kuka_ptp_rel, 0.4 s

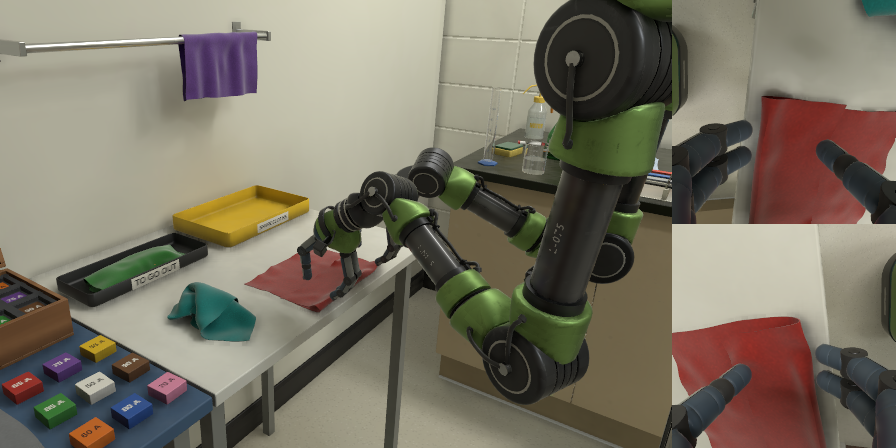R joints -21 -1 118 -23 -66 -154, 539 -97 51, 27 0 -96, -96 9 -26, 50, tips 0 -35 146, 12 33 147, -12 33 147. L joints -23 -1 118 -24 -67 -152, 533 86 52, 27 0 -96, 96 9 26, 50, tips 0 34 146, 12 -33 147, -12 -33 147. Torso joints 610. Base. Camera -18 867 549, 52 -77 -37, -82 -56 2

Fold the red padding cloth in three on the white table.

R: PTP_REL {A1 -3.51, A2 -8.45, A3 0.76, A4 -11.44, A5 12.98, A6 11.68}
R: GRIP(56.3)
R: SET_thumb({thumb_x 0.0, thumb_y -1.7, thumb_z 0.0})
R: SET_index({index_x 0.0, index_y 2.8, index_z 0.0})
R: SET_middle({middle_x 0.0, middle_y 2.8, middle_z 0.0})
L: PTP_REL {A1 -3.44, A2 -7.81, A3 0.22, A4 -11.47, A5 12.57, A6 11.59}
L: GRIP(54.9)
L: SET_thumb({thumb_x 0.0, thumb_y 2.2, thumb_z 0.0})
L: SET_index({index_x 0.0, index_y -2.2, index_z 0.0})
L: SET_middle({middle_x 0.0, middle_y -2.2, middle_z 0.0})
